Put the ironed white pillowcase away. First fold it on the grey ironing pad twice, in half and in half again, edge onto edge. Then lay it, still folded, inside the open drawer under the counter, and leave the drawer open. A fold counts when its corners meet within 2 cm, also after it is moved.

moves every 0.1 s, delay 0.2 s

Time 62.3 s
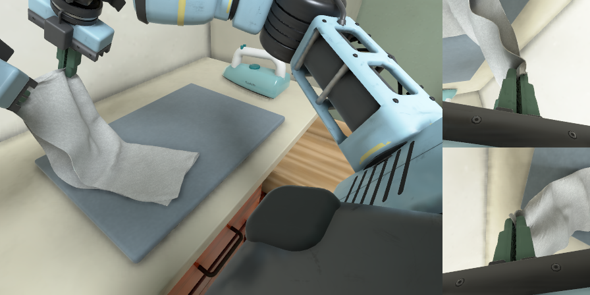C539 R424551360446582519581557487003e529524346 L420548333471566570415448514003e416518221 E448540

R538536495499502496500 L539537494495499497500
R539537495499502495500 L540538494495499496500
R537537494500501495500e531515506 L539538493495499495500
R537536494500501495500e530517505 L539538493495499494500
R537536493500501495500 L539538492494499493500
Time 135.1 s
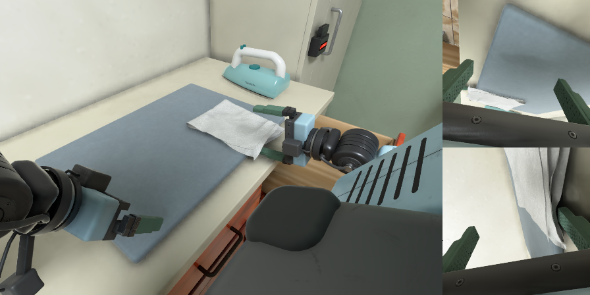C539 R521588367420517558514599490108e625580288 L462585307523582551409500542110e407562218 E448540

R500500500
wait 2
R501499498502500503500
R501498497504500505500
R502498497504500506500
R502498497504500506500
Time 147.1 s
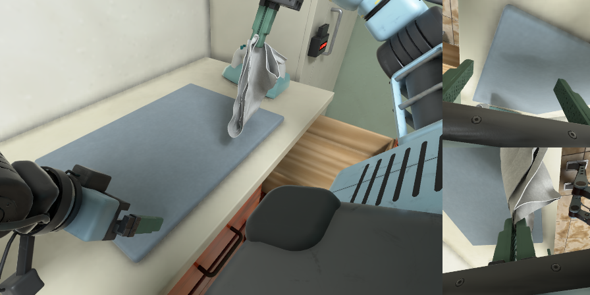C539 R518543381471594485580515442003e580534345 L462585307523582552409500542110e407562218 E448540

hold
hold
hold
hold
hold
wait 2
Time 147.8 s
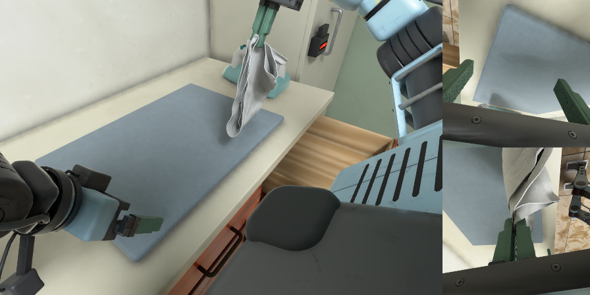C539 R518543381471594485580515442003e580534345 L462585307523582552409500542110e407562218 E448540

hold
hold
R509500500499496499500
R517501500499491499500
R521501500500490499500
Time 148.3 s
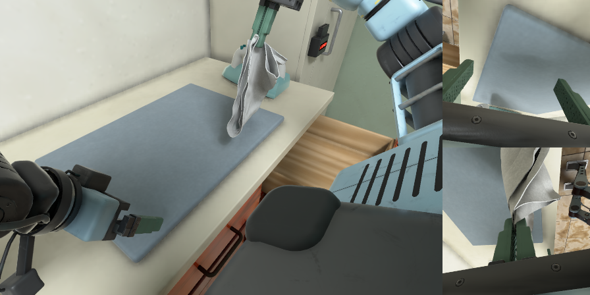C539 R518543381471595485580515443003e580534345 L462585307523582552409500542110e407562218 E448540

R521500500500490498500
R521500500500489498500
R521501500499489498500
R522502500499489498500
R524501500500488498500
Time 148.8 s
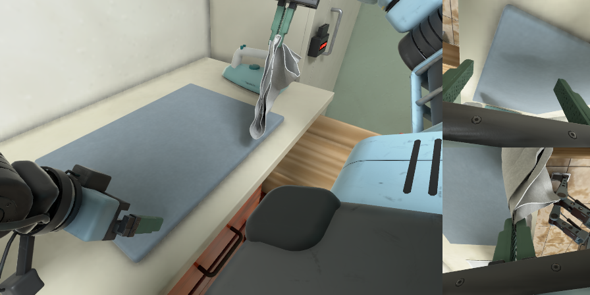C539 R529544381477595479590513459003e585529342 L462585307523582552409500542110e407562218 E448540

R527501500500487498500
R530502500499485498500
R533503501499483497500
R535504502499482497500
R534505503499482497500
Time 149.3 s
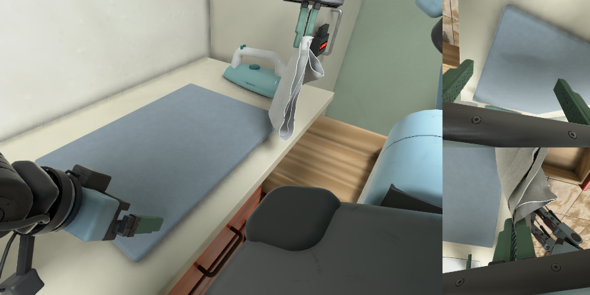C539 R543545381486595473598510483003e590521336 L462585307523582552409500542110e407562218 E448540

R534506504500482497500
R533507505500481497500
R532509507500481497500e500490494
R531510508501481497500e499489494
R530510509502482497500e499489493
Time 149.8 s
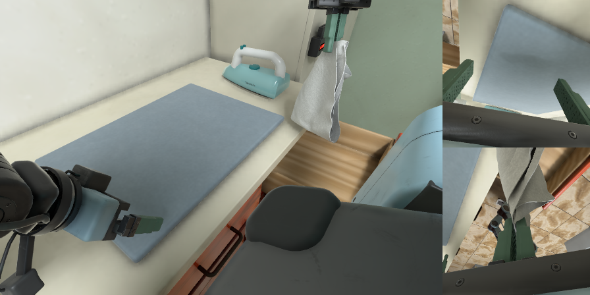C539 R561548383500595470599505516003e592513331 L462585307523582552409500542110e407562218 E448540

R529511510502482497500e498489494
R528513512502481497500e496490496
R528514513502481497500e495491497
R528515514502481497500e498496498
R528514514502481497500e503503500
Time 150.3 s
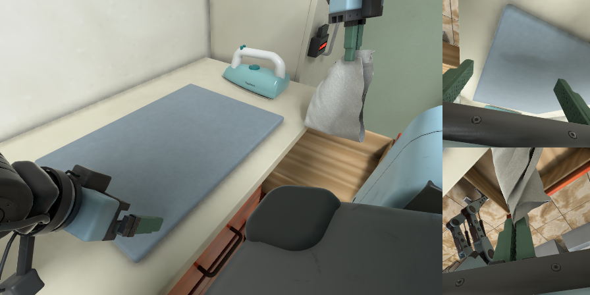C539 R577555389515596476587499549003e591507328 L462585307523582552409500542110e407562218 E448540

R527515514502482497500e506508501
R527516514502482497500
R526517515502482497500
R524518515502482497500
R521521515502484497500
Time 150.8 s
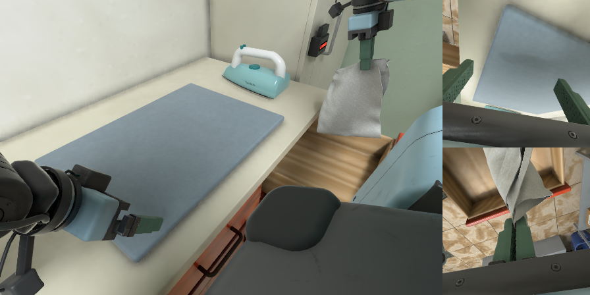C539 R592563396526596486566493575003e593509328 L462585307523582551409500542110e407562217 E448540

R519523515502489498500
R517525515502494499500
R515527515502495499500
R514528515502495498500
R512529515502496499500
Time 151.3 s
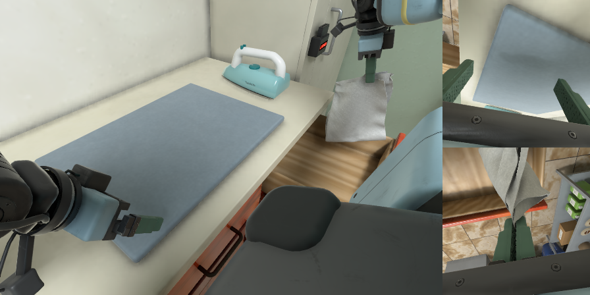C539 R603575405531595496548488587003e595516330 L462585307523582552409500542110e407562218 E448540

R509522512502497499500
R505510506
R501501501
hold
hold
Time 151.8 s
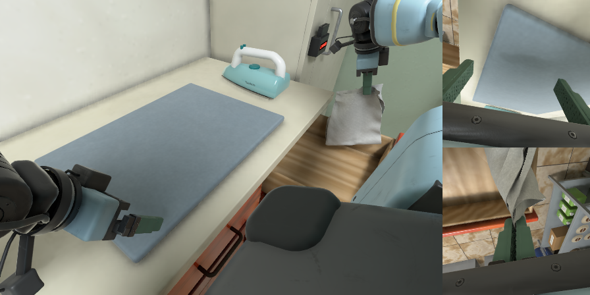C539 R607586410533594500543485589003e595524334 L462585307523582551409500542110e407562217 E448540

hold
hold
hold
hold
R500500500500499500500
